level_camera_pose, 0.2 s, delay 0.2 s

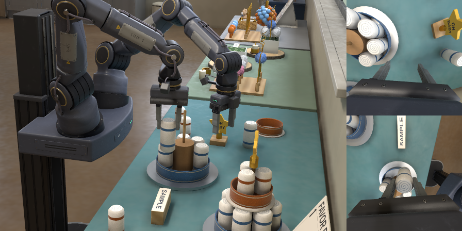R 3 571 1390, 0 100 0, -100 0 7, 46. L 192 637 1554, 0 100 0, 68 0 73, 76. Base. Camera 781, 1 36 93, 100 -3 0
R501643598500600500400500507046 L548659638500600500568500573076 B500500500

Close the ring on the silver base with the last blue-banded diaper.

R507642605500600500400500496040 L564661658500600500568500573076
